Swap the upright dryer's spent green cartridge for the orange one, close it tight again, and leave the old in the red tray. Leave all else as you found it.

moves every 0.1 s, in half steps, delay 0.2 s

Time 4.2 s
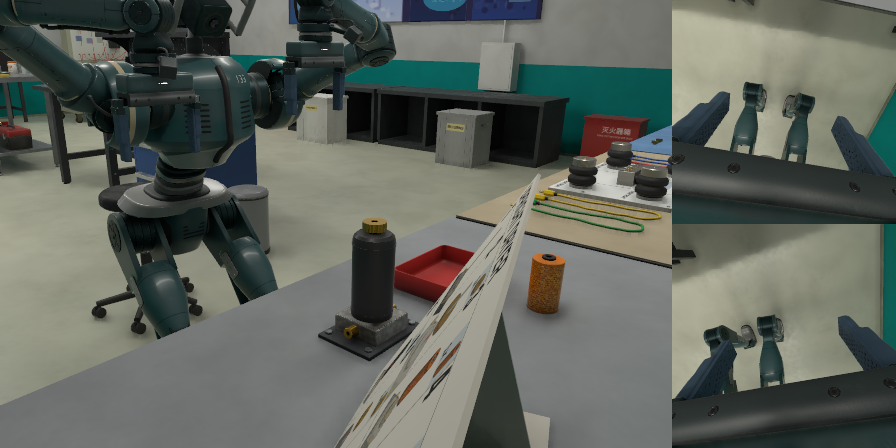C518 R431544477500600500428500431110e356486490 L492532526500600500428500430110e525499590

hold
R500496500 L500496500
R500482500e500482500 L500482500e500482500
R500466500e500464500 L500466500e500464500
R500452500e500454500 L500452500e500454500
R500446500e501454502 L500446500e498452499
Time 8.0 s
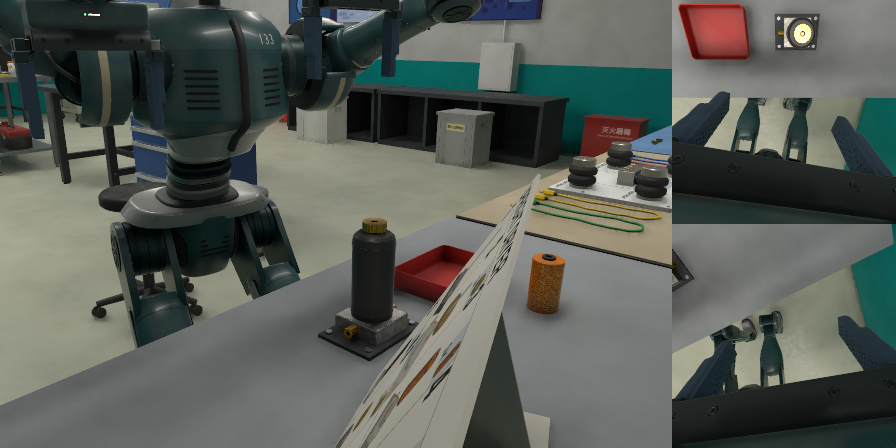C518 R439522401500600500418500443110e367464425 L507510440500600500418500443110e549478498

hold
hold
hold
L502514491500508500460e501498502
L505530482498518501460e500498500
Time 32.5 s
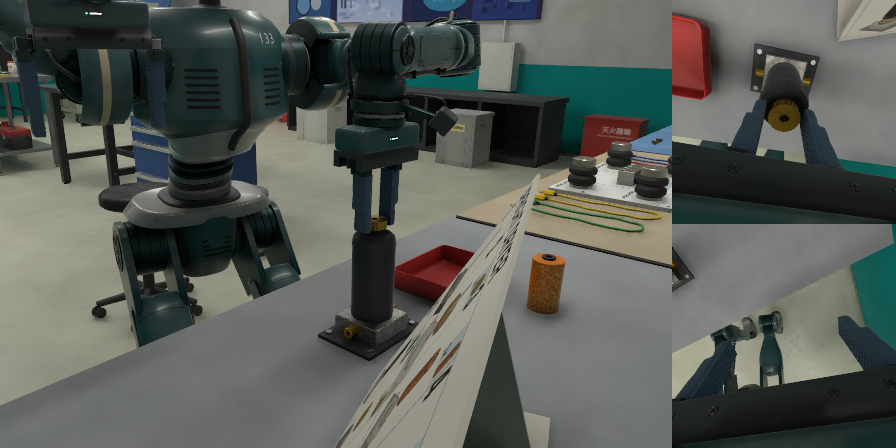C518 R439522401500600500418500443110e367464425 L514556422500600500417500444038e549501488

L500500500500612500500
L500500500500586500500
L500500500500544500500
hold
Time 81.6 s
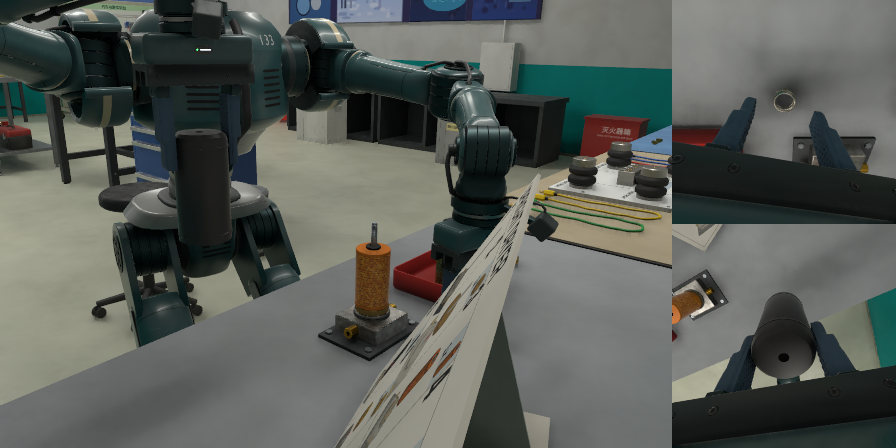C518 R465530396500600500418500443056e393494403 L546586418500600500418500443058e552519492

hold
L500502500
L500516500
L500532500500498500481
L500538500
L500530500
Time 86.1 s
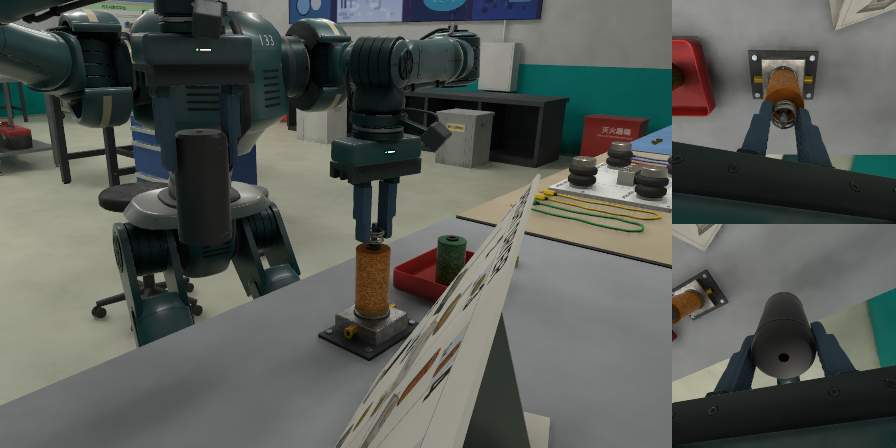C518 R465530396500600500418500443056e393494403 L514560421500600500418500442026e549505488

L500508500
L500510500
L500510500
hold
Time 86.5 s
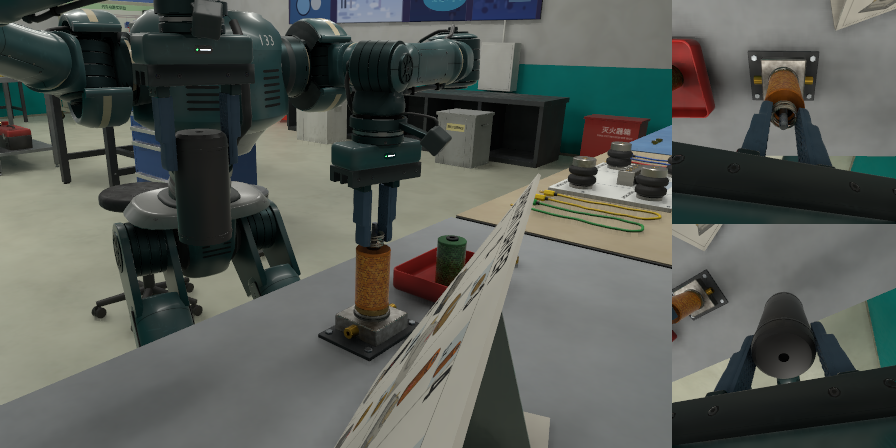C518 R465530396500600500418500443056e393494403 L514561421500600500418500442026e549506488

hold
L500502500500500500514
hold
hold
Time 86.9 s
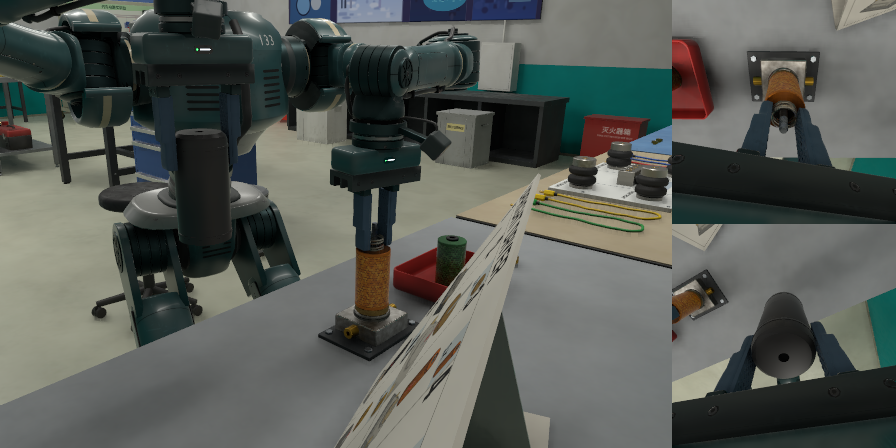C518 R465530396500600500418500443056e393494403 L514562422500600500418500442026e549506488

hold
hold
hold
L500488500
L500478500
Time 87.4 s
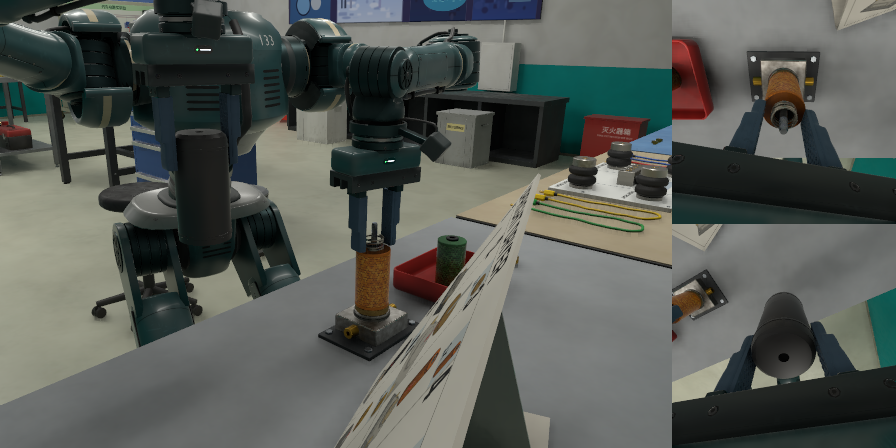C518 R465530396500600500418500443056e393494403 L514563422500600500418500442040e549506488

L500468500
R505500503 L503462503500500500516
R522498511 L517456518
R544498523 L537456537
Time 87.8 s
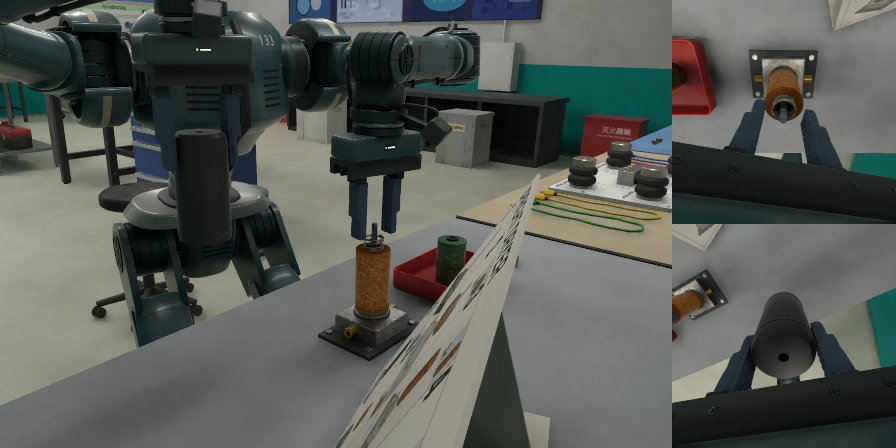C518 R466530396500600500418500443056e393494403 L514555422500600500418500442049e549503488

R566496536 L559470554
R583496545 L570486564
R592498549 L574498571
R595498551 L576504572
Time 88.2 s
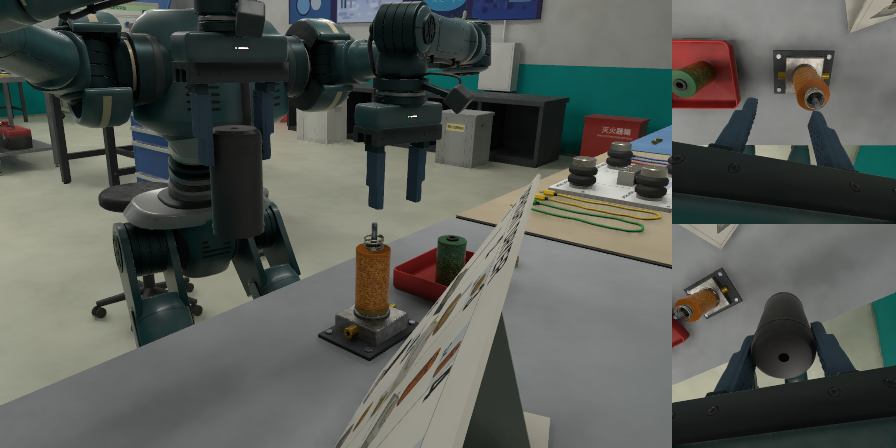C518 R481530404500600500418500443056e406492403 L527550434500600500418500442056e559500500

R595500551 L575510570
R593502551e593484530 L573512569
R593506551 L574514571
R588508548 L574514571499500498500e524504587
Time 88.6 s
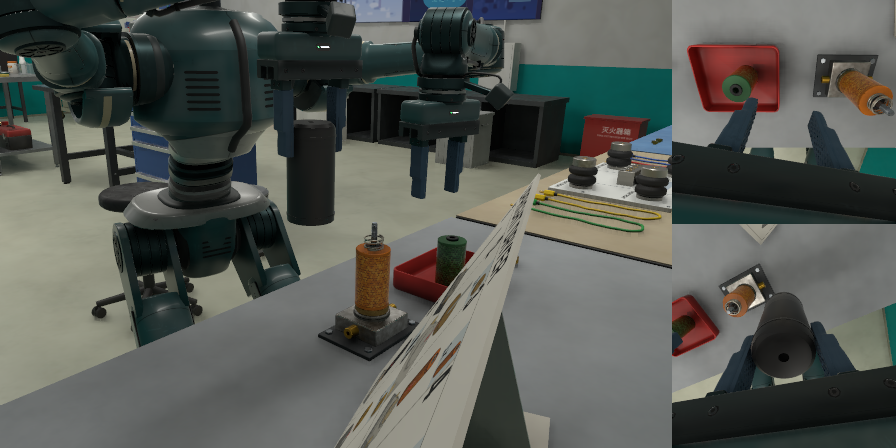C518 R502530415500600500418500443056e426490408 L543552449499600500418499442056e568502518

R565526534 L571518570
R541542520 L573520569
R517546508 L571526568
R504540501 L570532566
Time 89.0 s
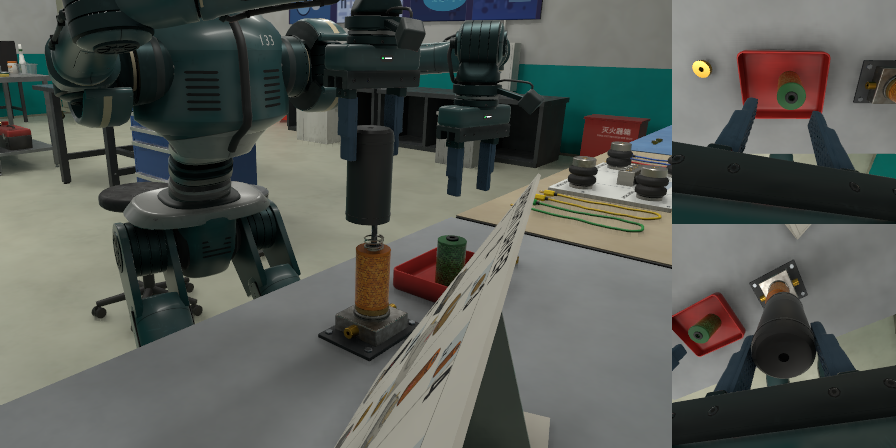C518 R513535421500600500418500443056e440492414 L557555462500600499418500442056e572505537

R500524500 L568540564
L565546561
L559558556
L553570550
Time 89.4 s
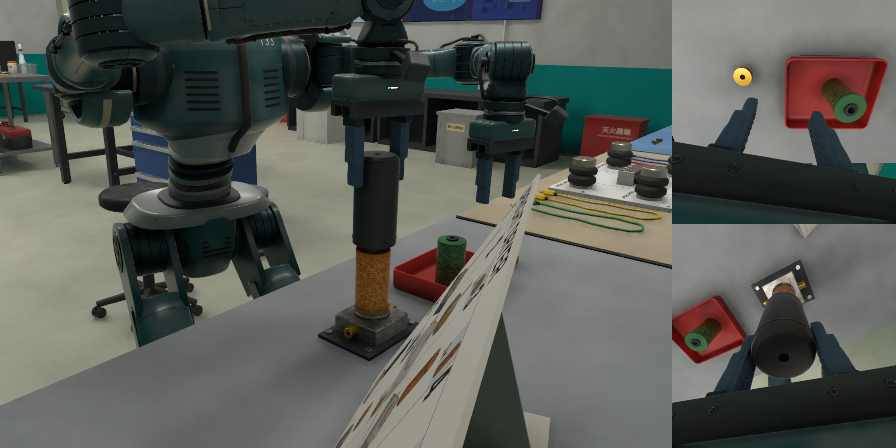C518 R514541421500600500418500443056e440494413 L573565478500600499418499442056e573509552

R500500500 L539578537
L526578526e497512513
L514564513
L505544505
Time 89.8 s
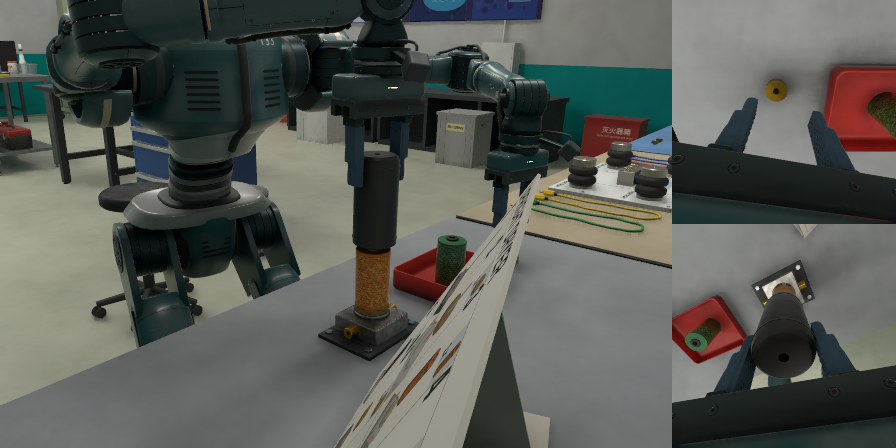C518 R514541421500600500418500443056e440494413 L580580485500600500418500442056e571512559

L500524500
hold
hold
hold
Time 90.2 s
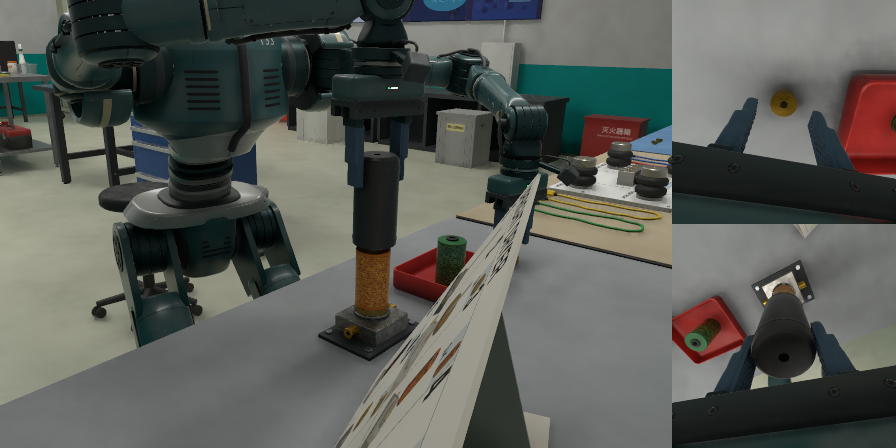C518 R514541421500600500418500443056e440494413 L581586485500600500418500442056e571514558

R500510500
R500520500
R499530498
R499536498
R498546501
